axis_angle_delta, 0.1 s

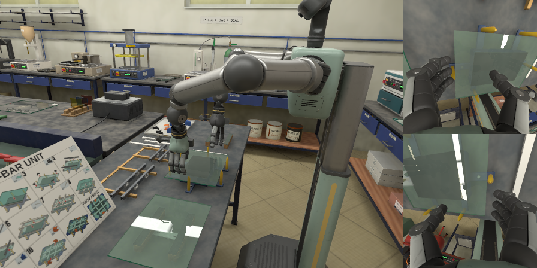R 437 84 971, 0 26 -96, 4 -96 -26, 89, tips 0 -55 145, 23 52 147, 0 52 147, -23 52 147. L 506 337 971, 1 -25 -97, 4 -97 25, 72, tips 0 48 145, 23 -44 147, 0 -42 147, -23 -41 147. Base. Camera 162 1193 1456, 28 -89 -36, -95 -31 3

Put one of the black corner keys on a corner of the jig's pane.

right position: 0.0 0.0 1.0; rotation: -0.74 0.64 0.21 0.2; gripper: 9.0; thumb: 0.0 0.0 0.0; index: 0.0 0.0 0.0; middle: 0.0 0.0 0.0; ring: 0.0 0.0 0.0
left position: 0.1 0.0 1.1; rotation: -0.02 0.98 -0.20 0.1; gripper: 5.2; thumb: 0.0 -1.0 0.0; index: 0.0 1.2 0.0; middle: 0.0 1.2 0.0; ring: 0.0 1.2 0.0
base: 0.0 0.0 0.0
